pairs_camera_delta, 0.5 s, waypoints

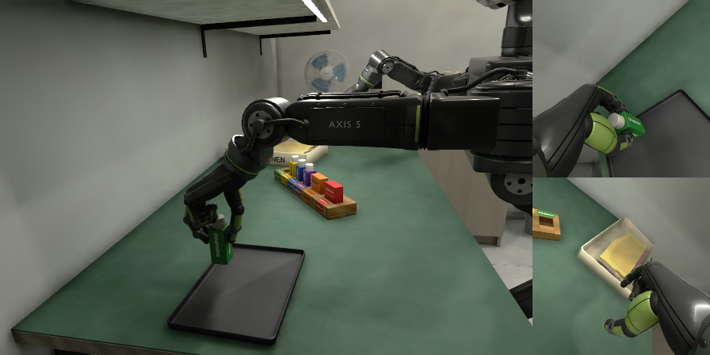R 289 -200 1291, 5 95 32, -93 -7 35, 41, tips 15 8 124, 15 85 125, 6 44 75, -10 40 66, -21 39 59. L -82 96 615, 4 95 32, 96 5 -28, 25, tips 15 -24 124, 23 -64 126, 6 -64 125, -10 -40 59, -21 -39 54. Base. Camera 382, -5 -95 -32

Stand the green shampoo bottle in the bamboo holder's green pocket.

R: position x=+0 y=+0 z=+0 rotation rx=-0.1 ry=+0.0 rz=+0.0 grip=-1 thumb thumb_x=+0 thumb_y=+0 thumb_z=+0 index index_x=+0 index_y=+0 index_z=+0 middle middle_x=+0 middle_y=+0 middle_z=-1 ring ring_x=+0 ring_y=+0 ring_z=+0 little little_x=+0 little_y=+0 little_z=+0 | L: position x=+18 y=-84 z=+58 rotation rx=-0.2 ry=-4.9 rz=-1.7 grip=-15 thumb thumb_x=+1 thumb_y=-12 thumb_z=-3 index index_x=-1 index_y=+6 index_z=-2 middle middle_x=+0 middle_y=+6 middle_z=-2 ring ring_x=+0 ring_y=-1 ring_z=-3 little little_x=+0 little_y=-1 little_z=-2 | base forward=+0 left=+0 turn_left=+0.0
